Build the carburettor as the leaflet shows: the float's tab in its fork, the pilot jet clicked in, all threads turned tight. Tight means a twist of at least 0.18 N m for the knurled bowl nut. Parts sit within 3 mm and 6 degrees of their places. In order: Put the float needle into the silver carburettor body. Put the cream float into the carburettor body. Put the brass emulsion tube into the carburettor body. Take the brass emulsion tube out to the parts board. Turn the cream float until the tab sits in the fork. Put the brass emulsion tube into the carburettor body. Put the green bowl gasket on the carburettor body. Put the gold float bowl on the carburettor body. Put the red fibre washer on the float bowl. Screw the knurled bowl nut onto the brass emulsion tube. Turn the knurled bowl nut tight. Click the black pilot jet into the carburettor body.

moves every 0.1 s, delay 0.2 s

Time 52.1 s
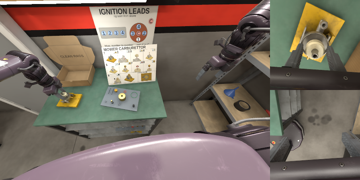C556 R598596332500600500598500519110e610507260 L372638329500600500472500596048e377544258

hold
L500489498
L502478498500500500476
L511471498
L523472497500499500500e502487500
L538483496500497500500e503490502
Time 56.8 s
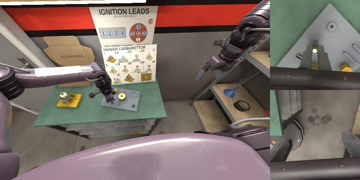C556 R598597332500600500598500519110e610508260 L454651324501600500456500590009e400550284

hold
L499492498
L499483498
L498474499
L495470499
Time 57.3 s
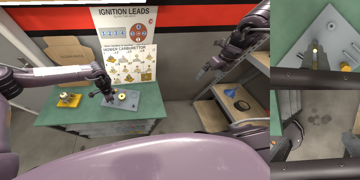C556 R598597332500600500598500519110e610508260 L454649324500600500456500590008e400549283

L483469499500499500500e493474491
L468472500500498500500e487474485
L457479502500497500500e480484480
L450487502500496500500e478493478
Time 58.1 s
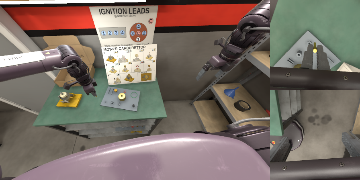C556 R598596332500600500598500519110e610507260 L428630326501600500450500587008e387536270

L449489502500496500500e490497485
L448489502500496500500e492495486
L449490502500497500500
L450492502500497501500
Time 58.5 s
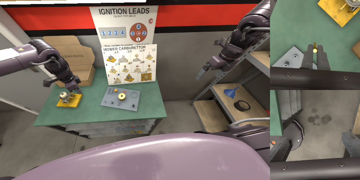C556 R598596332500600500598500519110e610508260 L405625327501600500445500584008e380535261

L453493502500497501500
L457496501
L464498501501499500500
L470500501
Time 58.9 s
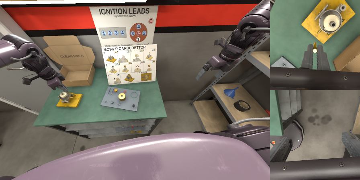C556 R598596332500600500598500519110e610507260 L384622328500600500442500581008e378535257

L478500500
L486500500
L493500500
Le504497506
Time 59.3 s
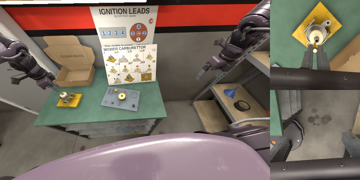C556 R598596332500600500598500519110e610507260 L372622329501600500441500581008e378536256

hold
hold
L501500498
L502501498
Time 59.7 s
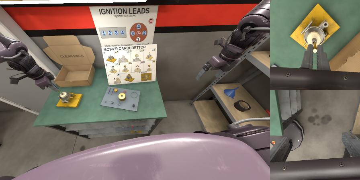C556 R598596332500600500598500519110e610507260 L371622329500600500441500581008e378535257

L502503499
L501505499
L500507499
L500509499
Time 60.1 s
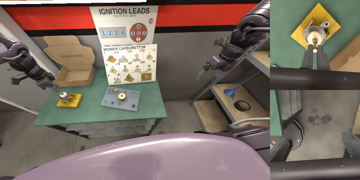C556 R598596332500600500598500519110e610507260 L372623329500600500441500581008e378535257

L500511498
L500511498
L500509499
L500507499
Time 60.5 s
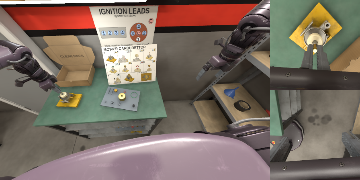C556 R598596332500600500598500519110e610507260 L372628329500600500441500581008e378537257

hold
hold
hold
hold
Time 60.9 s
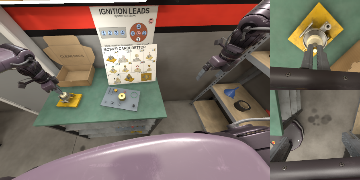C556 R598596332500600500598500519110e610507260 L372630329500600500441500581008e378538258

hold
L501499499
L502499499
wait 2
L501499498500500500511
hold
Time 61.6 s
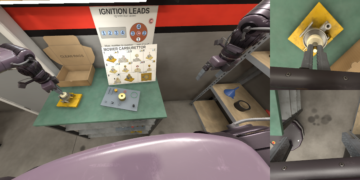C556 R598596332500600500598500519110e610507260 L372630329500600501441500581008e378538258

hold
hold
hold
hold
hold
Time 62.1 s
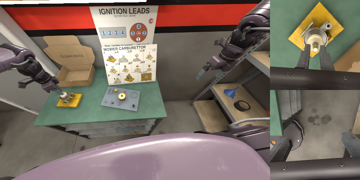C556 R598596332500600500598500519110e610507260 L372630329500600500441500581019e378538257

hold
L500500499
hold
L500500499
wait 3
L502489499
L506480499500500500540
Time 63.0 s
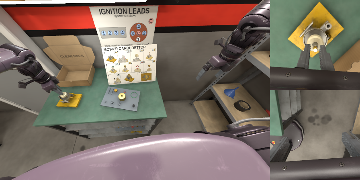C556 R598596332500600500598500519110e610507260 L372631329500600500441500581019e378538258

L522481500500499500540
L539488502500498500540
L549496504500498500540e509495513
L553503504499498500533
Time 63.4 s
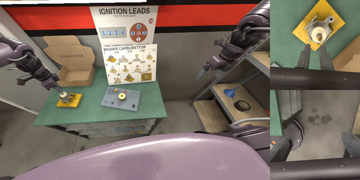C556 R598596332500600500598500519110e610507260 L379624330500600501440500580026e378536257

L554507504500498500500
L553510504500498499500
L552511503500498499500
L552511503500498500500e519503524
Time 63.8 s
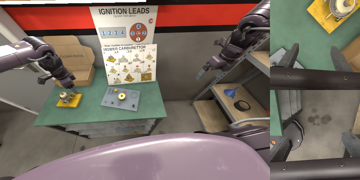C556 R598596332500600500598500519110e610507260 L401626332500600500438499578066e381535262

L552510504500498500500e522504526
L553510504500498499500e524505526
L553511503500498499500
L552511504500498500500
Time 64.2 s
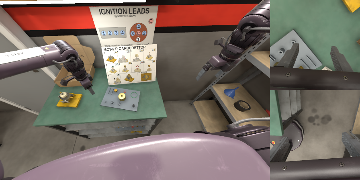C556 R598596332500600500598500519110e610508260 L425631334500600500435500576066e389537272

L551510504501498500500
L552510504501498499500
L551511503500498499500e537509522
L551511504500498500500e541508521
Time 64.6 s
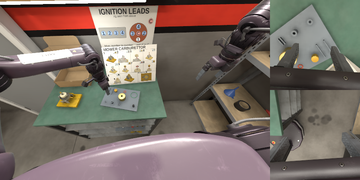C556 R598596332500600500598500519110e610507260 L451637337500600500432500574066e404542285

L551510504500498500500e544511519
L552510504501498500500e545513516
L550510503501498500500e543511512
L546509503501498499500
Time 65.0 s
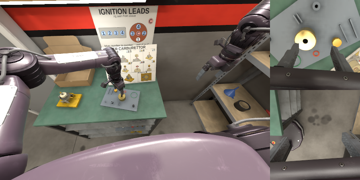C556 R598596332500600500598500519110e610507260 L471641339500600499430500572066e417545291

L538507503
L531505502500499500500
L522504500500499500500
L515503500
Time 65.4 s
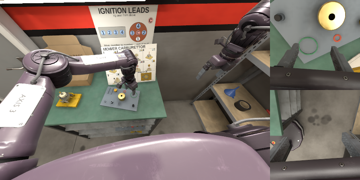C556 R598595332500600500598500519110e609507259 L489644341500600500429500570066e434549296

L506501500
hold
hold
L499499498
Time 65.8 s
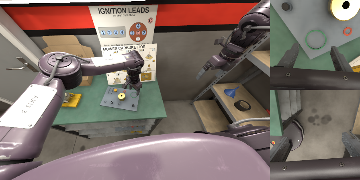C556 R598595332500600500598500519110e609507259 L495645341500600500428500569066e442551296

L500500498
L499507499
L498515499
L498520499
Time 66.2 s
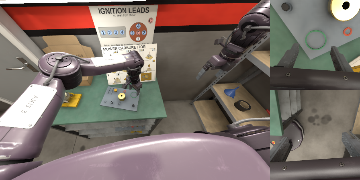C556 R598595332500600500598500519110e609507259 L495646341500600500428500569066e442551296

L498521499
L499517499
L499511499
hold
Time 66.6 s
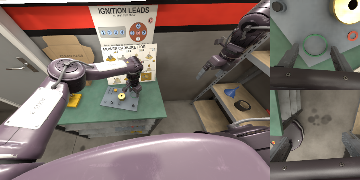C556 R598595332500600500598500519110e609507259 L495655341500600500428500569066e443556296

hold
L499499498500499500460
L499499498500499500460
L499500498500500500460
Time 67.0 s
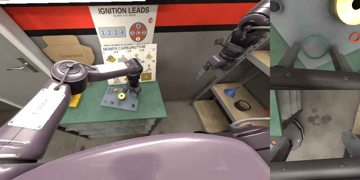C556 R598595332500600500598500519110e609507259 L495657342500600500428500569066e444558296

hold
L499499499500500500460
L499499499500500500490
L499499498501500500490
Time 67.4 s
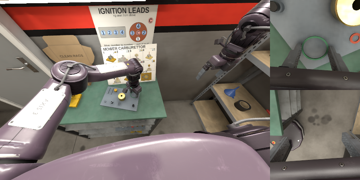C556 R598595332500600500598500519110e609507259 L495657342500600500428500569055e444558296

L499499498501500499490
hold
hold
hold
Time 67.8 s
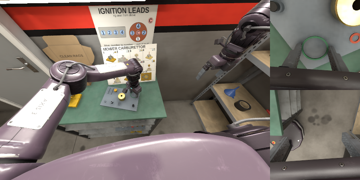C556 R598595332500600500598500519110e609507259 L495657342500600501428500569055e443558296

hold
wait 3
L498499498
hold
hold
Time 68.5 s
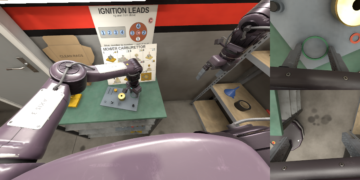C556 R598595332500600500598500519110e609507259 L495657342500600500428500569055e443558296

hold
L499489499e504492501
L498478499
L495467498
L488463496
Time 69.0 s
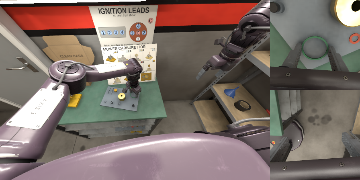C556 R598596332500600500598500519110e610507259 L495655342500600501428500569055e442555296

L472469496
L457480495499499500500e466476495
L448487494e462477492
L446490493499499500500
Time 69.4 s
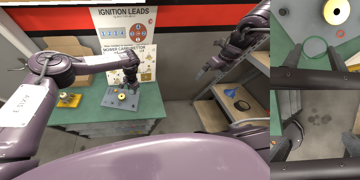C556 R598597332500600500598500519110e609508260 L489643341500600501428500569055e434549296

L447492493500498500500
L447493493
L447492493500499501500
L447491494e469490482
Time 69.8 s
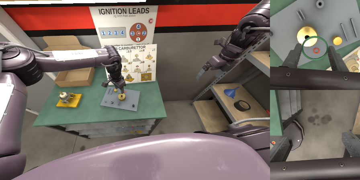C556 R598596332500600500598500519110e610507259 L466637339501600500426500567055e415541290

L447492494500499500500
L447492494500498500500
L447492493
L447491493500499500500
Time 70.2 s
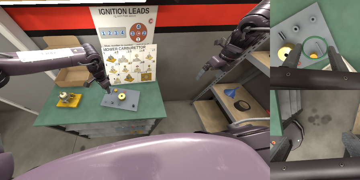C556 R598596332500600500598500519110e610507260 L443634336500600501425500566055e400538282

L447492493e480496480
L447492494500499500500e484493481
L447492494
L448492493500498501500
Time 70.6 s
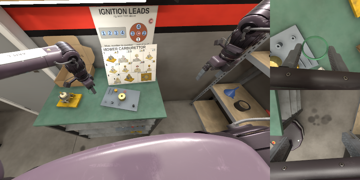C556 R598596332500600500598500519110e610507260 L421631334501600500424500565055e388536271

L448492493
L448493494500499500500
L452494495500499500500
L456497494
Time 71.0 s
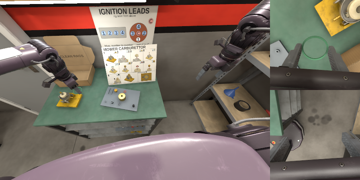C556 R598596332500600500598500519110e610507260 L398628331500600500423500563055e381535262

L462499495
L469500496
L478501497
L485501497
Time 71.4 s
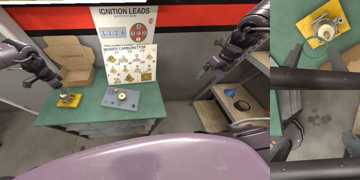C556 R598596332500600500598500519110e610507260 L378626329500600500422500563055e378536258

L492500498
hold
hold
hold
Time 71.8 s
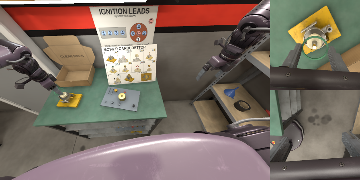C556 R598596332500600500598500519110e610507260 L371627329500600500422500563055e378537257

hold
hold
L502499499
hold
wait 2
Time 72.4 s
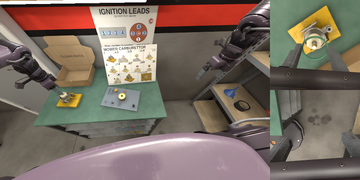C556 R598596332500600500598500519110e610507260 L371627329500600500422500563055e378537257

L500502499
L501506499
L501511499
L500515499
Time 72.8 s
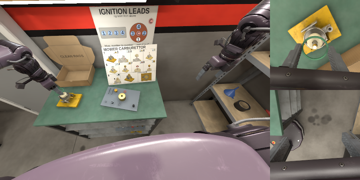C556 R598596332500600500598500519110e610507260 L371627329500600500422500563055e378537257

L500517498
L500517499
L500516499
L500515499
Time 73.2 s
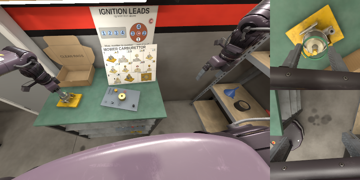C556 R598596332500600500598500519110e610507260 L372635329500600500422500563055e378540259

L500511499
L501508499
hold
L500500498
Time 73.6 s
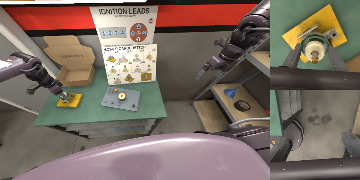C556 R598596332500600500598500519110e610507260 L372640329500600500422500563055e378543260

hold
hold
L500500499500500500510
L500500499500500500509
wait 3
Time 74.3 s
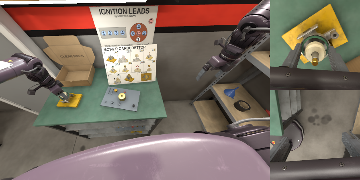C556 R598596332500600500598500519110e610507260 L372641329500600500422500563055e378543260

hold
hold
hold
L500488499
L501477499
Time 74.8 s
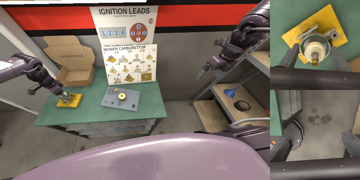C556 R598596332500600500598500519110e610507260 L372641329500600500422500563064e378543260

L502466499
L505461498500500500509
L522469499
L540483501
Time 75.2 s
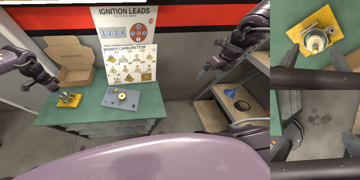C556 R598596332500600500598500519110e610507260 L372630329500600500422500563064e378540258

L550496502e508494511
L553504502
L553510502
L553513501
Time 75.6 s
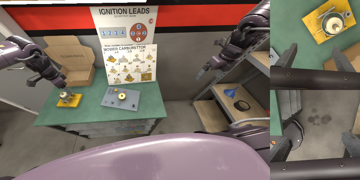C556 R598596333500600500598500519110e610507260 L390624330500600500422500563073e379536258

L552513501
L552513501
L552514502e520505525
L552514502e523505526
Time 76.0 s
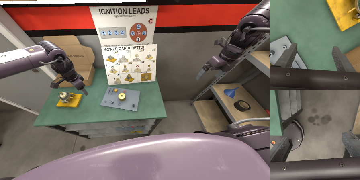C556 R598596332500600500598500519110e610507260 L413630331500600500422500563073e383538266

L552514501e525508526
L552513501e528509526
L552513501e532508526
L551513502
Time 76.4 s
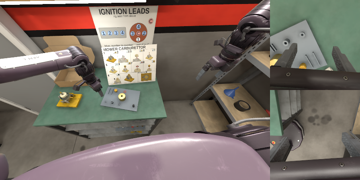C556 R598596332500600500598500519110e610508260 L436637332500600500422500563073e392540276

L549513502
L546512501
L539510500
L531508500
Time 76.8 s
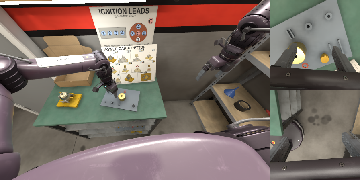C556 R598596332500600500598500519110e610507260 L458642334500600500422500563073e406544286

L522506500
L514503500
L507501499
hold
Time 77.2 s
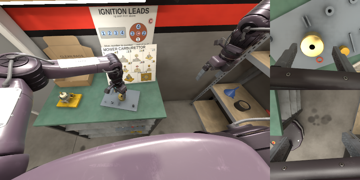C556 R598596332500600500598500519110e610507260 L471646334500600500422500563073e416548292

hold
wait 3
L498499499
hold
hold
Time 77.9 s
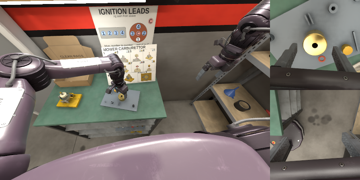C556 R598596332500600500598500519110e610507260 L472646335500600500422500563073e418549292

hold
L499505498
L499511497
L500513498e506505502
